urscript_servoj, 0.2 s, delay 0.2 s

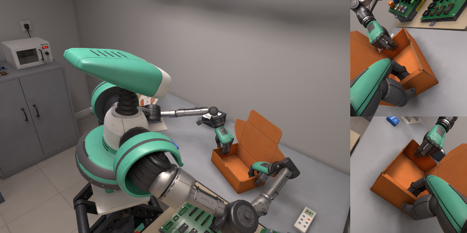R joints 60 40 -51 70 97 -77 -74, 556 -188 48, 6 5 -100, 0 100 6, 4, tips 16 37 124, 23 56 124, 6 56 123, -10 43 55, -22 42 51. L joints 52 24 -43 81 77 -75 -57, 532 35 50, 9 -9 -99, -1 100 -9, 4, tips 16 -35 123, 22 -54 122, 6 -54 123, -10 -44 55, -22 -42 51. Torso joints 259. Base. Camera -130 -663 843, 39 75 -54, 90 -44 5
servoj([1.0523, 0.6957, -0.8874, 1.2174, 1.7009, -1.3481, -1.2973]) # right
rq_move(245) # right
set_thumb([0.016, 0.037, 0.124]) # right
set_index([0.023, 0.056, 0.124]) # right
set_middle([0.006, 0.056, 0.123]) # right
set_ring([-0.010, 0.043, 0.055]) # right
set_little([-0.022, 0.042, 0.051]) # right
servoj([0.9024, 0.4171, -0.7488, 1.4102, 1.3494, -1.3067, -0.9970]) # left
rq_move(245) # left
set_thumb([0.016, -0.035, 0.123]) # left
set_index([0.022, -0.054, 0.122]) # left
set_middle([0.006, -0.054, 0.123]) # left
set_ring([-0.010, -0.044, 0.055]) # left
set_little([-0.022, -0.042, 0.051]) # left
set_torso([0.259])
set_base([0.000, 0.000, 0.0000])

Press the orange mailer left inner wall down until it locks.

servoj([1.0608, 0.6850, -0.8877, 1.1954, 1.7037, -1.3568, -1.3049]) # right
rq_move(255) # right
set_thumb([0.019, 0.064, 0.112]) # right
set_index([0.021, 0.044, 0.118]) # right
set_middle([0.006, 0.046, 0.117]) # right
set_ring([-0.010, 0.043, 0.056]) # right
set_little([-0.021, 0.042, 0.051]) # right
servoj([0.9095, 0.4115, -0.7508, 1.3995, 1.3452, -1.3108, -0.9994]) # left
rq_move(255) # left
set_thumb([0.019, -0.062, 0.112]) # left
set_index([0.022, -0.048, 0.121]) # left
set_middle([0.006, -0.045, 0.119]) # left
set_ring([-0.010, -0.043, 0.055]) # left
set_little([-0.021, -0.041, 0.052]) # left
set_torso([0.258])
set_base([0.000, 0.000, -0.0008])
